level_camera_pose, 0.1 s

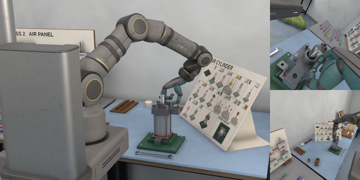R 122 468 1423, -6 98 -16, -94 0 34, 2, tips 15 28 91, 16 49 92, 6 36 62. Base. Camera 1414, -1 27 96, 100 2 0
R531617606494598484406500534002t500500500i500500500m500500500 B500500500

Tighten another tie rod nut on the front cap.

R530617606494598484407500537002t500499500i500495499
